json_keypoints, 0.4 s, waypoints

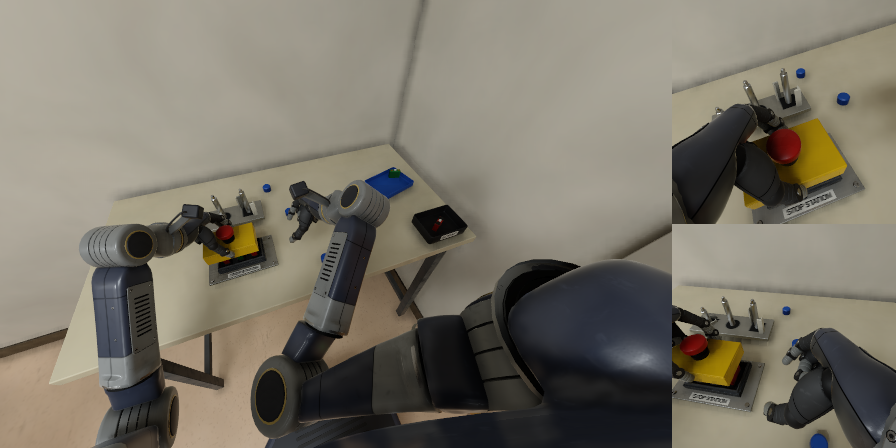R 478 -48 126, 8 58 -81, 99 -14 0, 36, tips 15 12 124, 15 81 126, 6 43 74, -10 40 66, -21 39 60. L 521 112 88, -1 -44 -90, -100 0 1, 70, tips 15 -4 124, 24 -89 125, 6 -89 125, -10 -43 56, -22 -42 51. Base. Head -20 50. Camera 106 -26 562, 60 -22 -77, -34 -94 0
{"right": {"points": [468.4, -117.7, 223.4, 450.7, -44.1, 126.2, 506.0, -51.8, 126.3], "thumb": [15.2, 11.6, 124.2], "index": [15.1, 81.4, 125.6], "middle": [6.3, 43.5, 74.0], "ring": [-9.9, 40.1, 66.0], "little": [-21.4, 39.1, 59.5]}, "left": {"points": [522.2, 165.0, 196.1, 476.2, 112.2, 88.7, 566.2, 112.2, 87.9], "thumb": [15.2, -4.1, 124.5], "index": [23.5, -88.9, 125.3], "middle": [5.6, -89.1, 125.4], "ring": [-9.8, -43.3, 55.7], "little": [-22.2, -42.2, 51.0]}, "base": [0.0, 0.0, 0.000], "head": [-0.350, 0.871]}

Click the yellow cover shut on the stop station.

{"right": {"points": [468.3, -118.0, 223.4, 449.8, -44.5, 126.2, 505.6, -52.1, 126.2], "thumb": [15.3, 11.7, 124.2], "index": [15.1, 80.9, 125.3], "middle": [6.3, 43.6, 73.9], "ring": [-10.0, 40.3, 65.5], "little": [-21.1, 39.2, 59.5]}, "left": {"points": [522.3, 158.6, 166.0, 484.2, 105.4, 58.7, 559.2, 105.6, 58.2], "thumb": [17.3, -36.6, 120.5], "index": [22.4, -71.8, 124.4], "middle": [5.6, -74.6, 123.4], "ring": [-9.8, -42.8, 55.8], "little": [-22.0, -42.2, 51.1]}, "base": [-0.2, -0.3, 0.000]}
